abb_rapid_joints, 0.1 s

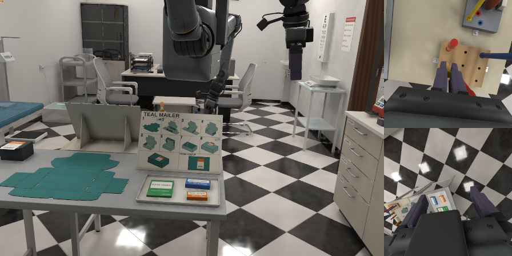R joints 5 125 14 124 -66 42 140, 374 -359 581, 12 19 -97, 2 -98 -19, 94. L joints -18 109 -78 114 -13 0 105, -55 564 170, -33 -6 -94, -18 98 0, 11. Torso joints 623. Base. Camera 306 -1358 681, -21 94 -28, 97 23 4
T_ROB_R: MoveAbsJ [4.6,125.4,13.6,123.8,-65.9,41.9,139.8], vmax, fine, tool0;
T_ROB_R: g_MoveTo 94.0;
T_ROB_L: MoveAbsJ [-18.2,109.3,-77.7,113.8,-12.5,-0.4,104.7], vmax, fine, tool0;
T_ROB_L: g_MoveTo 10.7;
Set_torso [623.3];
Set_base [0.0,0.0,0.0];

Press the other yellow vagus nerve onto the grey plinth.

T_ROB_L: MoveAbsJ [-19.7,116.0,-77.6,118.8,-10.6,0.9,104.6], vmax, fine, tool0;
T_ROB_L: g_MoveTo 0.0;
Set_base [0.0,-0.1,0.0];
